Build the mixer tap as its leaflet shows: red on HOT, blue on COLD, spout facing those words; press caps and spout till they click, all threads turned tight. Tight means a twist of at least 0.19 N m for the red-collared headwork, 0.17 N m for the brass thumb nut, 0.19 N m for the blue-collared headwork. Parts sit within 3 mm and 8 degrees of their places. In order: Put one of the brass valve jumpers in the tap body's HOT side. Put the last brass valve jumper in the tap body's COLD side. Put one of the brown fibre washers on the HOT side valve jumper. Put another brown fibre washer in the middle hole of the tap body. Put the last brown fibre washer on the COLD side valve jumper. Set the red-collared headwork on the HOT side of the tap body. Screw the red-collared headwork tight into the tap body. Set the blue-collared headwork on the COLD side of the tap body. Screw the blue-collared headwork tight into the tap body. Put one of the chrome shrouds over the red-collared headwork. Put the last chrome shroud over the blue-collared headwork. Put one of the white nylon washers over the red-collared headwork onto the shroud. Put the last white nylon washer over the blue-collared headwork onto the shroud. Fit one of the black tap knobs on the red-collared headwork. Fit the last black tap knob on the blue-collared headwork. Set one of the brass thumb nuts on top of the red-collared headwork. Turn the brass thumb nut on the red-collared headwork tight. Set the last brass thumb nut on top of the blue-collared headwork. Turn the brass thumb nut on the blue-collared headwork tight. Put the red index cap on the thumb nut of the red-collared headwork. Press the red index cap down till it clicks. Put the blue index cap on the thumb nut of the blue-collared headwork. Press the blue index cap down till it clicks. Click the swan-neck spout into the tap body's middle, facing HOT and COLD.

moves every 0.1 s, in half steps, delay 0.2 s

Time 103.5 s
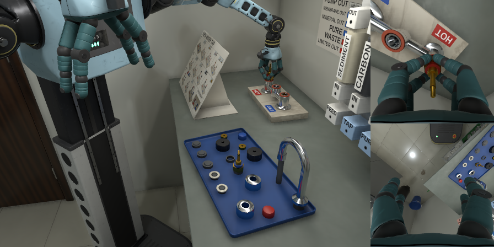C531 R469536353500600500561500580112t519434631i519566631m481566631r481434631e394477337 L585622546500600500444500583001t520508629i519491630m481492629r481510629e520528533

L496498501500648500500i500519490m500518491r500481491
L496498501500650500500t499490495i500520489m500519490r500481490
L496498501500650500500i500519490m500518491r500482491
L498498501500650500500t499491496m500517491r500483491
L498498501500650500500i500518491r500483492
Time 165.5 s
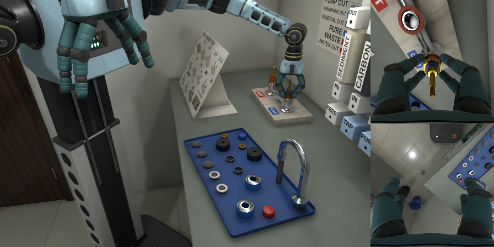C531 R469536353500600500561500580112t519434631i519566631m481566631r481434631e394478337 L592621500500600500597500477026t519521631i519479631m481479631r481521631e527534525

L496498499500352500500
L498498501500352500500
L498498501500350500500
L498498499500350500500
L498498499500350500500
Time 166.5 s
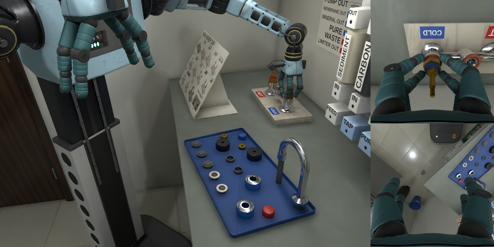C531 R469536353500600500561500580112t519434631i519566631m481566631r481434631e394478337 L592621500500600500484500599026t519521631i519479631m481479631r481521631e526534525

hold
hold
hold
Lt500495500i500505500m500510500r500494500
hold
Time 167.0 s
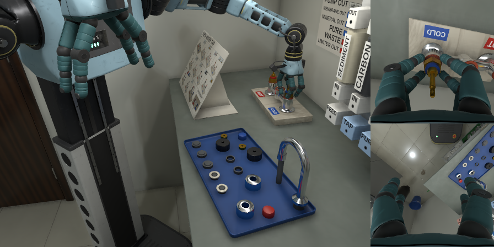C531 R469536353500600500561500580112t519434631i519566631m481566631r481434631e394478337 L592621500500600500473500596026t519521631i519479631m481479631r481521631e526535525

Lt500495500i500505500m500505500r500494500
Lt500495500i500505500m500504500r500494500
Lt500495500i500505500
Lt500492497i500513495m500514495r500486495
Lt500485492i500525487m500526486r500475486
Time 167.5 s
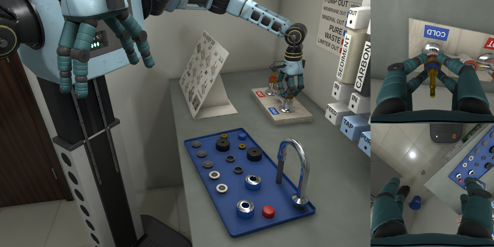C531 R469536353500600500561500580112t519434631i519566631m481566631r481434631e394478337 L592621500500600500473500596013t519514631i519485631m481487631r481514632e527535525

Lt500491495i500516492m500518491r500483491
L498496501500524500500t500494497i500511494m500513493r500487493
L498496501500566500500t499495498m500513494
L498496501500608500500t499493497i500513493m500515492r500485492
L498496501500634500500i500514493m500516492r500483492
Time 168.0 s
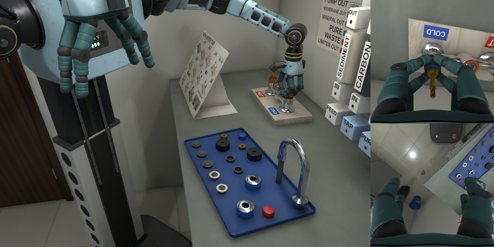C531 R469536353500600500561500580112t519434631i519566631m481566631r481434631e394478337 L592621500500600500479500598002t519509629i519491629m481492630r481510630e527535525

L498496501500644500500t499490495i500518490m500519489r500480489
L498496501500648500500t499488494i500521488m500522487r500477487
L498496501501648498500t499487493i500523487m500525485r500475485
L498496499501648498500
L498496499501648498500
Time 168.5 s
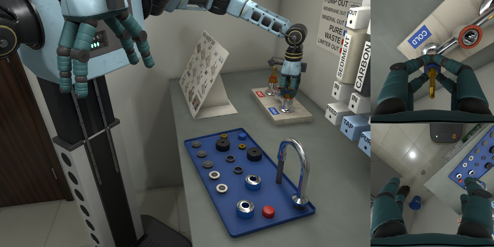C531 R469536353500600500561500580112t519434631i519566631m481566631r481434631e394478337 L592622500499600500563501578001t519508628i519491629m481492629r481509629e527535525

L498496499500650500500e505496495
L498496499500650500500
L498496499500650500500
L498496499500650500500
L498496499500648500500
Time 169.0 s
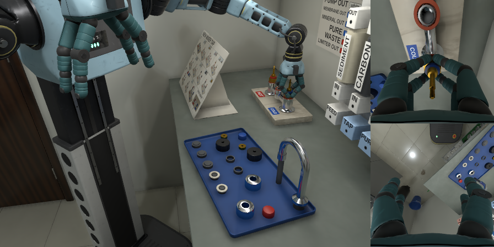C531 R469536353500600500561500580112t519434631i519566631m481566631r481434631e394478337 L592622500500600500599500489000t519508628i519491629m481492629r481509629e527535525

L498496499500648500500
L498496499498648499500
L498496499498650499500
L498496499498650499500
L498494499499650498500
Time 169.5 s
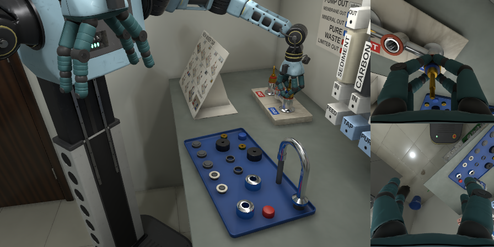C531 R469536353500600500561500580112t519434631i519566631m481566631r481434631e394478337 L592622500499600500545501410000t519508628i519492629m481493629r481509629e527535525

L498494499501650498500
L498496499500650500500
L498496499500650500500
L498496499500648500500
L498496499498648499500
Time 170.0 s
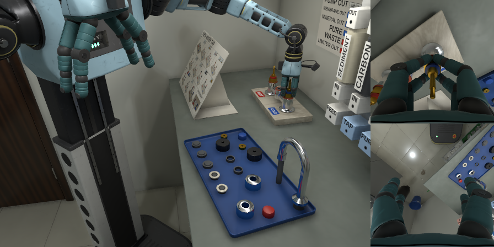C531 R469536353500600500561500580112t519434631i519566631m481566631r481434631e394478337 L592622500500600500448500415000t519508628i519492629m481493629r481509629e527535525

L498496499500648500500
L496496499500650500500
L496496499500626500500
L496494499500582500500
Li500521487m500523486r500477486
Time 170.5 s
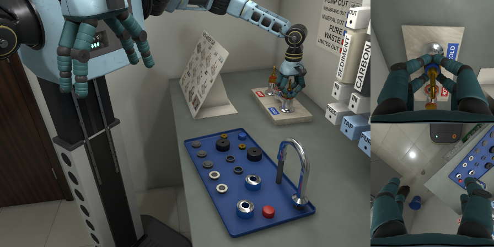C531 R469536353500600500561500580112t519434631i519566631m481566631r481434631e394478337 L592622500500600500400500498000t519508628i519492629m481493629r481509629e527535525

L496494499500514500500t499491496i500518490m500520489r500480489
Lt499494497i500513493m500515492r500484492
hold
hold
Lt499495498i500512494m500513493r500486493
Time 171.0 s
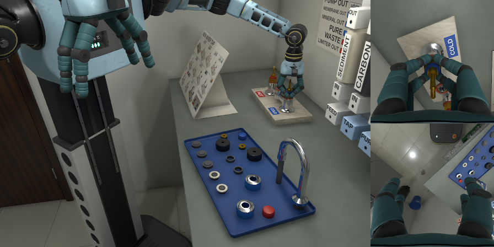C531 R469536353500600500561500580112t519434631i519566631m481566631r481434631e394478337 L592622500500600500403500524001t520509628i519491629m481492629r481510630e527535525

Lt499502500i500502498m500503497r500496497
Lt499509502i500492501m500491501r500507500
Lt499511502i500488502m500487501r500511501
Lt499511503i500488503m500487502r500511502
Lt500506501i500492502
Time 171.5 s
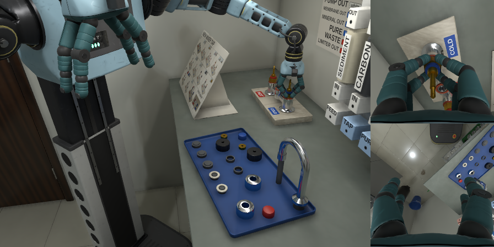C531 R469536353500600500561500580112t519434631i519566631m481566631r481434631e394478337 L592622500500600500403500524010t519514629i519488629m481488630r481513630e527535525

L498500501i500497501m500497501r500503501
Lt500499500
L498498501500476500500t500499500
L498496499500434500500
L498496499500392500500
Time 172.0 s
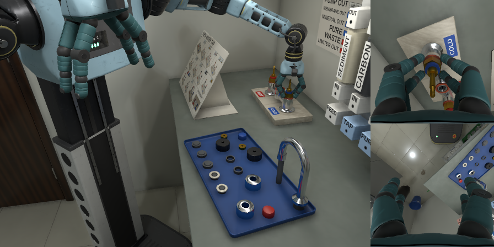C531 R469536353500600500561500580112t519434631i519566631m481566631r481434631e394478337 L592622500500600500403500524027t519521631i519478631m481478631r481522632e527535525

L496496499500366500500
L496498499500356500500
L496498499500354500500
L498498499500352500500e503494497
L498498499500352500500
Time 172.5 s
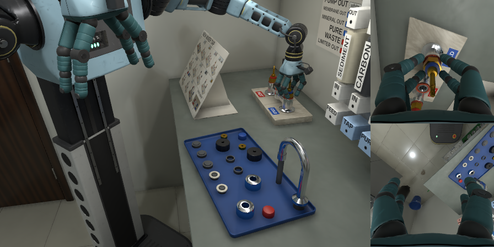C531 R469536353500600500561500580112t519434631i519566631m481566631r481434631e394478337 L592621500500600500412500452026t519521631i519478631m481478631r481522632e527535525

L498498499501350498500
L498498501502350499500
L496498499500350500500
L496496501500352500500
L496498499500352500500
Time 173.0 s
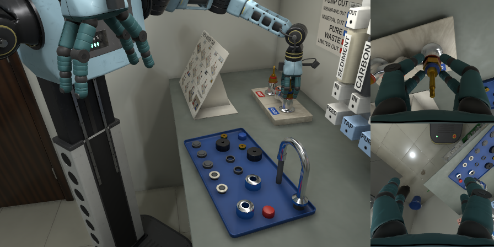C531 R469536353500600500561500580112t519434631i519566631m481566631r481434631e394478337 L592621500500600500494500400026t519521631i519478631m481478631r481522632e527534525

L498498499500352500500
L498498499500350500500
L498498499500350500500
L496498499500350500500
L496498499502352501500
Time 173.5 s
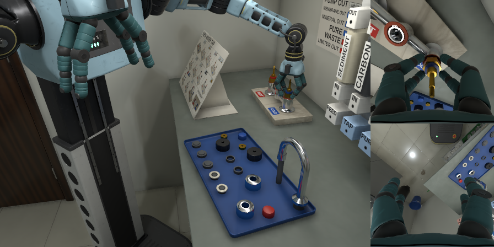C531 R469536353500600500561500580112t519434631i519566631m481566631r481434631e394478337 L592621500500600499581500441026t519521631i519478631m481478631r481522632e527535525

L496498501502352501500
L498498501500352500500
L498498499500350500500
L498496499500350500500
L498496499500350500500
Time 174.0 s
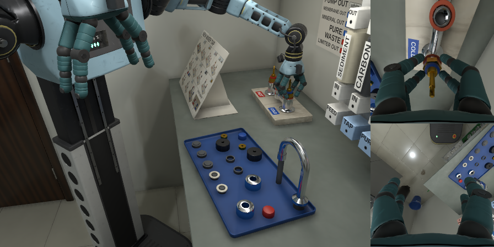C531 R469536353500600500561500580112t519434631i519566631m481566631r481434631e394478337 L592621500500600500593500537026t519521631i519478631m481478631r481522632e527535525

L498498499500350500500
L498498499500350500500
L496498499500352500500
L496498499500376500500
L496498499500418500500
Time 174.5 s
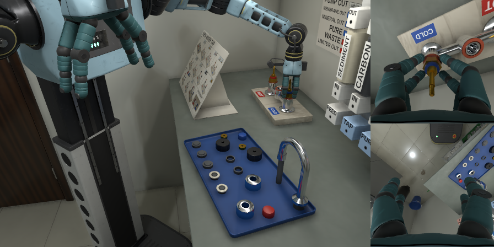C531 R469536353500600500561500580112t519434631i519566631m481566631r481434631e394478337 L592621500500600500518500598026t519521631i519478631m481478631r481522632e527535525

hold
hold
hold
hold
hold
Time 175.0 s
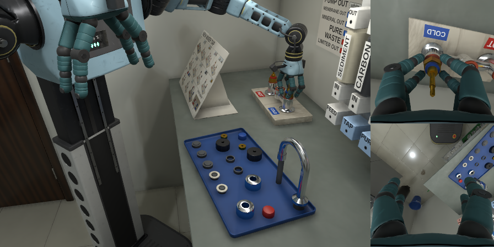C531 R469536353500600500561500580112t519434631i519566631m481566631r481434631e394478337 L592621500500600500473500596026t519521631i519478631m481478631r481522632e527535525

Lt500495500i500506500m500506500r500494500
hold
Lt500495500i500506500m500506500r500494500
Lt500495500i500506500m500506500r500494500
Lt500496499i500507498m500507498r500493498
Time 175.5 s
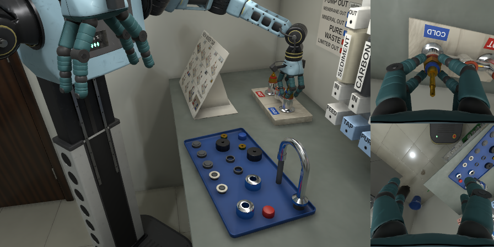C531 R469536353500600500561500580112t519434631i519566631m481566631r481434631e394478337 L592621500500600500473500596018t519517631i519483632m481483632r481517632e527535525

Lt500484493i500524488m500524488r500476488
Lt500482492i500526486m500526486r500474486
Lt500486494i500522489m500521489r500479489
L498496501500524500500t499489495i500519490m500517491r500482490
L496498501500566500500t499492496i500516492m500515492r500483492
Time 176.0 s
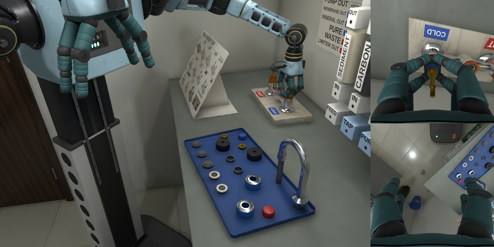C531 R469536353500600500561500580112t519434631i519566631m481566631r481434631e394478337 L592622500500600500473500596001t519509629i519491629m481492629r481509629e527535525

L496498501500608500500t499493497i500515493m500513494r500485493
L496498501500634500500t499494497i500514493m500512494r500486493
L496498501500644500500t499493497i500515493m500513494r500485493e502494499
L496498501500648500500t499492496i500516492m500515492r500484492
L498498501501648498500t499490496i500518491m500517492r500482491
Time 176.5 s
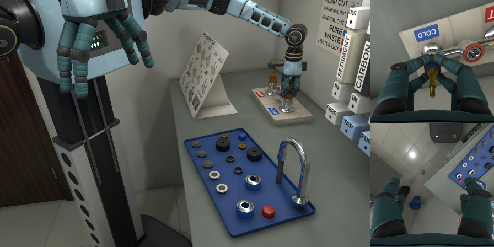C531 R469536353500600500561500580112t519434631i519566631m481566631r481434631e394478337 L592622500500600500527500596002t520509629i519491630m481492629r481509630e527535525

L498498501500650500500t499491496m500516492
L498498501500650500500
L498498501500650500500i500517492m500515492r500483492
L498498501500648500500t499492496i500516492r500484492
L498498501500648500500t499493497i500515493m500514493r500485493
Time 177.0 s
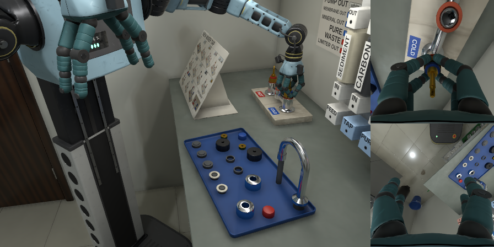C531 R469536353500600500561500580112t519434631i519566631m481566631r481434631e394478337 L592622500500600500596500529001t520509629i519491630m481492629r481509630e527535525

L498498501500650500500m500513493
L498498501498650499500
L498498499498650499500
L498498499498650499500t499493497i500514493m500512494r500486493
L498498499501648498500
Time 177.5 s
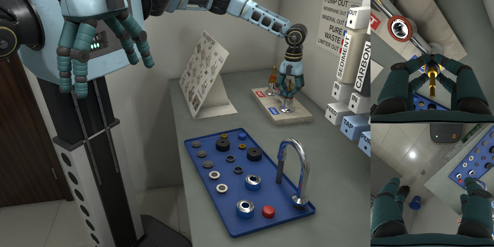C531 R469536353500600500561500580112t519434631i519566631m481566631r481434631e394478337 L592622500499600500576501435002t520509629i519491630m481492629r481509630e527535525

L498498499501648498500
L498498499500648500500t499494497
L498498499500650500500
L498498499500650500500
L498498499500650500500t499492496i500515492m500514493r500485492
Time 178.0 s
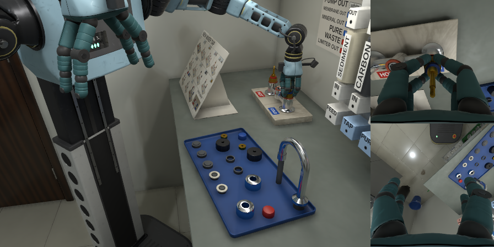C531 R469536353500600500561500580112t519434631i519566631m481566631r481434631e394478337 L592622500500600500486500401002t520509629i519491630m481492629r481509630e527535525

L498498499500650500500t499491496i500517491m500515492r500483491
L496498499500650500500i500518491m500516492r500482491
L496498499500650500500t499490495i500518490m500517490r500481490
L496498499500648500500
L496498499499624502500m500517491
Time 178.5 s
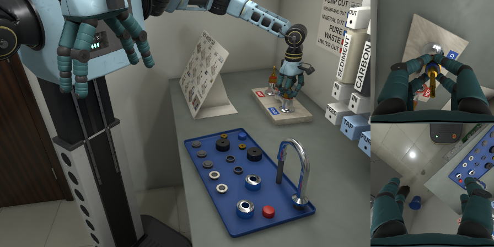C531 R469536353500600500561500580112t519434631i519566631m481566631r481434631e394478337 L592622500500600501409500459002t519509629i519491630m481492629r481509630e527535525

L496498499499582502500t499490495i500519489m500518490r500480489
Lt499489495i500520489m500519490r500479489
Lt499491496i500517491m500516492r500482491
Lt499493497i500514493m500512494r500486493
hold
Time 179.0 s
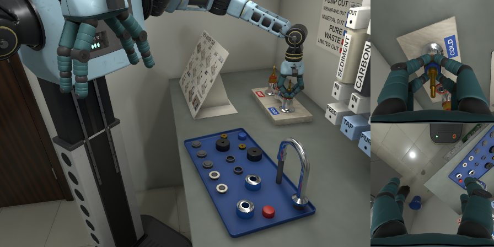C531 R469536353500600500561500580112t519434631i519566631m481566631r481434631e394478337 L592622500500600500403500523001t520509629i519491629m481493629r481509630e527536525

Lt499492497i500516492m500515493r500484492
Lt499494497i500514493m500512494r500486493
Lt499501500i500504498m500503498r500496498
Lt499509502i500492501m500491501r500508501
Lt499511502i500489502m500487502r500512502
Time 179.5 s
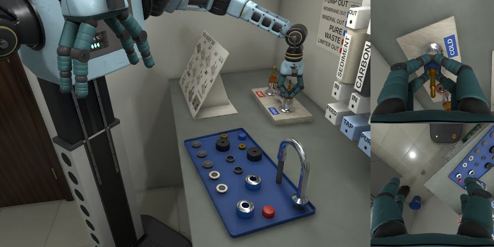C531 R469536353500600500561500580112t519434631i519566631m481566631r481434631e394478337 L592622500500600500403500524002t520509629i519491629m481492629r481509630e527536525

Lt499512502i500488502m500487502r500512502
Lt500506501i500491501m500489501r500508501
Lt500502500i500497500m500496500r500503500
Lm500499500
L498496499501476498500m500502500e502492499
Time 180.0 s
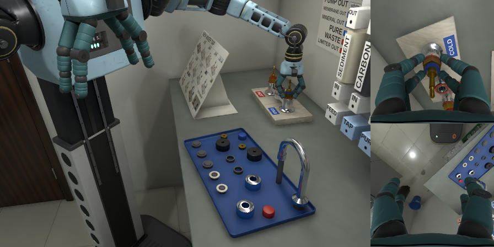C531 R469536353500600500561500580112t519434631i519566631m481566631r481434631e394478337 L592622500499600500403499524027t518522631i519478631m481478631r481521632e527536525

L498496501501434498500
L498496499501392498500
L498496501500366500500
L496498501500356500500
L496498501500352500500
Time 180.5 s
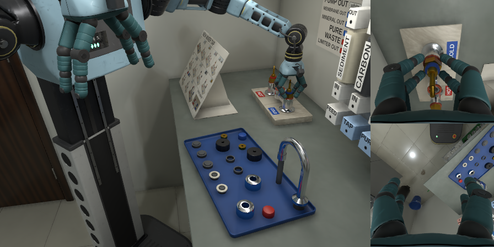C531 R469536353500600500561500580112t519434631i519566631m481566631r481434631e394478337 L592622500500600500401500489027t519521631i519478631m481479631r481521631e527535525

L496498499500352500500
L498498499500352500500
L498498499501352498500
L498498499501350498500
L498498499501350498500
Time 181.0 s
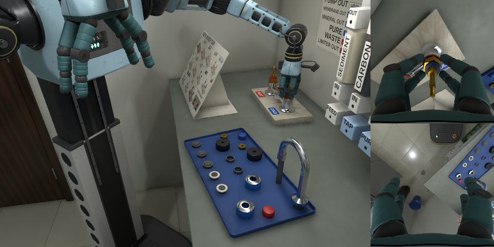C531 R469536353500600500561500580112t519434631i519566631m481566631r481434631e394478337 L592622500499600500455500411027t519521631i519478631m481479631r481521631e527535525

L498498499500350500500
L496498501500352500500
L496498499500352500500
L496498499500352500500
L498496499500350500500
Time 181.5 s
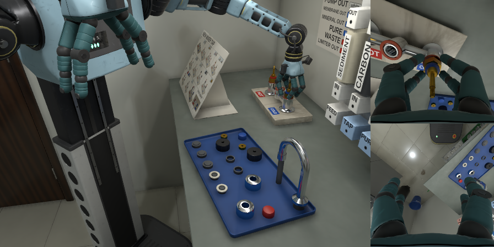C531 R469536353500600500561500580112t519434631i519566631m481566631r481434631e394478337 L592622500500600500552500414027t519521631i519478631m481479631r481521631e527535525

L498496499500350500500
L498498499500350500500
L498498499500350500500
L496498499500352500500
L496498501500352500500
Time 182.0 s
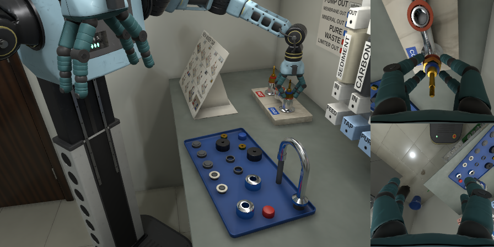C531 R469536353500600500561500580112t519434631i519566631m481566631r481434631e394478337 L592622500500600500600500498027t519521631i519478631m481479631r481521631e527535525

L496498501500352500500
L498498501500350500500e505496495
L498498499500350500500
L498498499500350500500
L496498499500350500500
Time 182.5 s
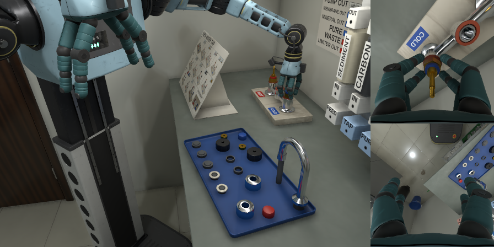C531 R469536353500600500561500580112t519434631i519566631m481566631r481434631e394478337 L592622500500600500555500583027t519521631i519478631m481479631r481521631e526535525

L496498499500376500500
L498496499500418500500
hold
hold
hold
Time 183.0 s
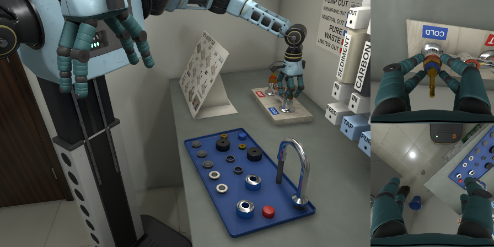C531 R469536353500600500561500580112t519434631i519566631m481566631r481434631e394478337 L592622500500600500476500597027t519521631i519478631m481479631r481521631e527534525

L496498499
hold
hold
Lt500490500i500510500m500505500r500495500
hold
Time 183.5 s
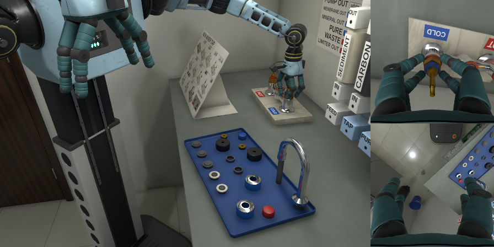C531 R469536353500600500561500580112t519434631i519566631m481566631r481434631e394478337 L592622500500600500472500596027t519521631i519478631m481479631r481521631e527534525

Lt500495500i500505500m500505500r500495500
Lt500497500i500504500m500505500r500495500
Lm500505500r500495500
Lt500494498i500509497m500507497r500492497
Lt500487494i500519491m500518492r500482492
